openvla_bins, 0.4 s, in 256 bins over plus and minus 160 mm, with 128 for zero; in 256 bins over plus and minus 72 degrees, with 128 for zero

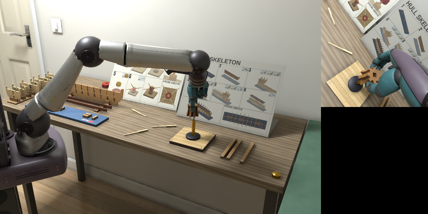R 124 -3 1244, 0 92 40, 12 -40 91, 33, tips 15 22 124, 24 70 125, 6 70 125, -10 43 56, -22 42 50. Base. Camera 1439, -1 -92 -40

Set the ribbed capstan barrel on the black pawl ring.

129 128 128 128 128 128 48 128 128 128 128 128 128 128 128 128 128 128 128 128 128 128 128 128 128
